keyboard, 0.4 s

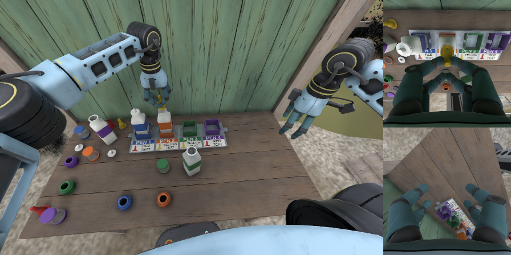R 328 374 304, -1 100 0, -49 0 -87, 67, tips 19 -42 131, 19 42 131, -19 42 131, -19 -42 131. L -124 377 419, 0 100 0, 100 0 8, 8, tips 19 12 130, 19 -12 130, -19 -8 131, -19 4 131. Base. Camera 614, 0 79 61, 100 0 0

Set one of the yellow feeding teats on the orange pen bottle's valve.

L> f15 s1 x8
